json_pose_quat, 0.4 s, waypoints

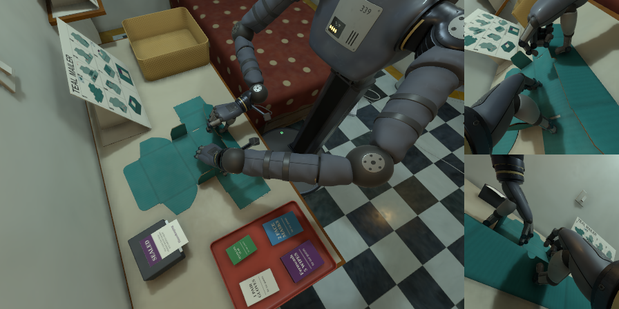R 516 -75 847, 61 1 -79, 79 0 61, 24, tips 15 21 105, 16 77 107, 6 43 75, -10 40 67, -22 39 60. L 571 21 815, 3 -3 -100, -18 98 -3, 95, tips 16 10 124, 21 -99 126, 2 -102 125, -13 -107 122, -28 -104 102. Camera 714 338 1513, -27 -39 -88, -85 52 3
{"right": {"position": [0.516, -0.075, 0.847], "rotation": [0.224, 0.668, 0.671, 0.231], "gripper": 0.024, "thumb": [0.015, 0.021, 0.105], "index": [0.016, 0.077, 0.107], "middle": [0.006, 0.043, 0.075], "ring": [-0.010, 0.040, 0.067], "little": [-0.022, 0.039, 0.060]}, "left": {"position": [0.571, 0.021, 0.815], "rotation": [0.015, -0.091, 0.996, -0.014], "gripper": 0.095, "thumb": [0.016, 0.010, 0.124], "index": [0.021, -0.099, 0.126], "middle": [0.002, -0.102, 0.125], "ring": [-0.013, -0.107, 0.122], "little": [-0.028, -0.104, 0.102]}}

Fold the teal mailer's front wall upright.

{"right": {"position": [0.517, -0.078, 0.836], "rotation": [0.234, 0.667, 0.669, 0.229], "gripper": 0.030, "thumb": [0.016, 0.015, 0.107], "index": [0.016, 0.077, 0.108], "little": [-0.021, 0.039, 0.060]}, "left": {"position": [0.568, 0.026, 0.786], "rotation": [0.000, -0.090, 0.996, 0.000], "gripper": 0.081, "thumb": [0.018, -0.012, 0.127], "index": [0.022, -0.106, 0.123], "middle": [0.004, -0.082, 0.127]}}
